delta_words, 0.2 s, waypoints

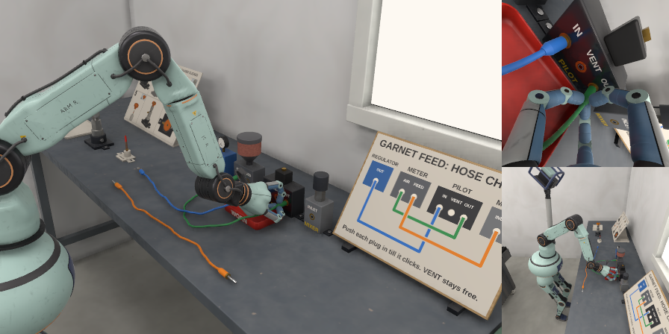R 81 644 1145, 66 52 54, 75 -43 -50, 7, tips 0 -11 134, 12 8 128, -9 4 134. Base. Camera 1533, 0 42 91, 100 0 0

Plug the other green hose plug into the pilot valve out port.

R left 1 near 1 tipaway 0 open 13t500525476i474484476m530484463 B500500500
